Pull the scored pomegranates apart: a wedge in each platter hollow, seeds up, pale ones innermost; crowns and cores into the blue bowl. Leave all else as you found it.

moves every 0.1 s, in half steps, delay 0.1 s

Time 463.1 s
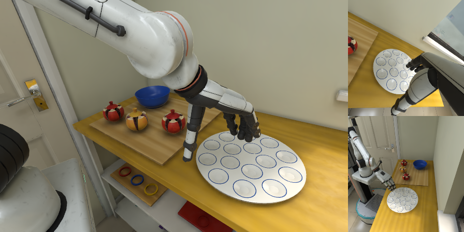C529 R519572343501600500586500551136t521485675i530648677m506649678r482650673l460647646e403460308

hold
B496496500
B488488500
B481481500
B481481500
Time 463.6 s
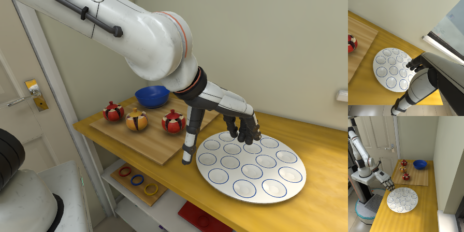C529 R518572337500600500586500551136t521485675i530648677m506649678r482650673l460647646e402460302

R499498497 B488488500
hold
hold
hold
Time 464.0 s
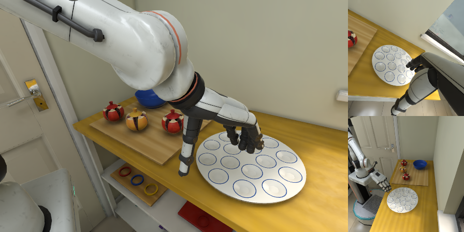C529 R517572333501600500586499551136t521484675i530648677m506649678r482650673l460647646e401460298

hold
hold
hold
Ri501500500r500495501
Ri502500500m501500500r500467498l502482507
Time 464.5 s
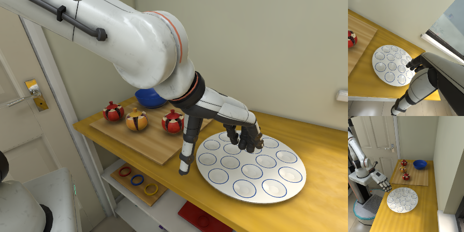C529 R517572333501600500586500551136t521484675i530648677m506649678r482650673l460647646e401460298

Ri503500500m502500500r502420471l506440504
Rm503500500r503419436l510413471
Rr502452429l507435435
Rr501489455l503474442
